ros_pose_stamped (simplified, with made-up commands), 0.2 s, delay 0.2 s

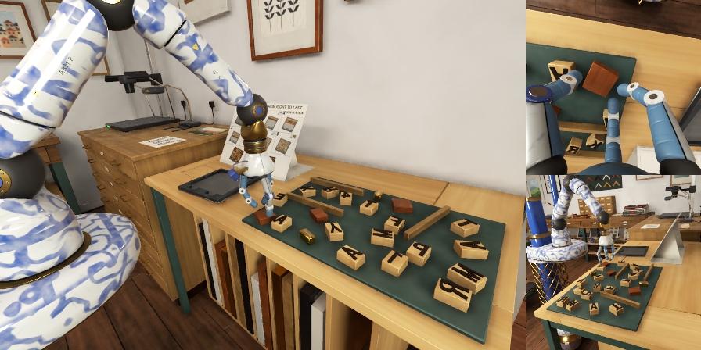R 518 -108 50, 1 0 -100, 34 94 0, 43, tips 0 -58 147, 14 8 147, -14 8 147. Base. Camera 119 -579 372, 62 70 -36, 73 -68 -7
pose: {position: {x: 0.5180, y: -0.1079, z: 0.0505}, orientation: {x: 0.173, y: 0.985, z: 0.000, w: 0.003}}
gripper: {position: 0.0434}
thumb: {thumb_x: 0.0000, thumb_y: -0.0577, thumb_z: 0.1467}
index: {index_x: 0.0137, index_y: 0.0077, index_z: 0.1468}
middle: {middle_x: -0.0136, middle_y: 0.0079, middle_z: 0.1471}
base: {forward: 0.0000, left: 0.0000, turn_left: 0.000}

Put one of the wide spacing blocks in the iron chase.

pose: {position: {x: 0.5178, y: -0.1081, z: 0.0333}, orientation: {x: 0.172, y: 0.985, z: 0.001, w: 0.003}}
thumb: {thumb_x: 0.0000, thumb_y: -0.0577, thumb_z: 0.1466}
index: {index_x: 0.0134, index_y: 0.0076, index_z: 0.1469}
middle: {middle_x: -0.0134, middle_y: 0.0077, middle_z: 0.1470}
